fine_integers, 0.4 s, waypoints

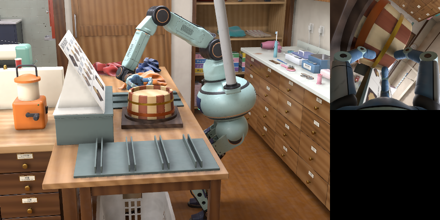R 331 458 108, -40 91 -9, -4 8 100, 44, tips 0 -31 132, 26 15 133, -26 15 133. Base. Camera 240 2424 633, -1 -95 -30, -100 1 0
33121,45819,10841,4406,-20945,-19113,4405,0,-3064,13248,2568,1499,13256,-2580,1471,13264,0,0,0

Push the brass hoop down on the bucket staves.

33013,46049,11309,4418,-20918,-19144,4218,0,-2980,13249,2368,1399,13156,-2383,1365,13163,5,-4,1
